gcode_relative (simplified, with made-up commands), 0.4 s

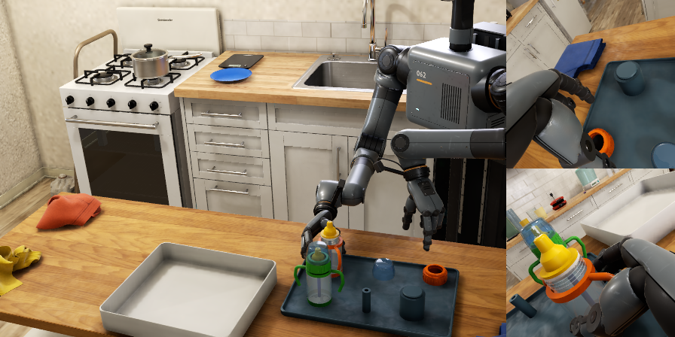R 615 95 63, 16 90 -41, 98 -18 1, 54, tips 17 11 124, 27 80 125, 6 82 125, -15 77 121. L 464 260 138, 9 -5 -99, -16 -99 4, 56, tips 17 3 124, 28 -95 125, 6 -43 75, -13 -40 67. Base. Camera 1520 1247 1021, -47 -77 -43, -84 54 -7

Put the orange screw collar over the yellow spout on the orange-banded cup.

T1 G91 G1 X0.0 Y0.0 Z0.0 A0.0 B0.0 C0.0 S39.3
T2 G91 G1 X-27.3 Y28.0 Z-46.4 A3.0 B4.4 C2.7 S56.7
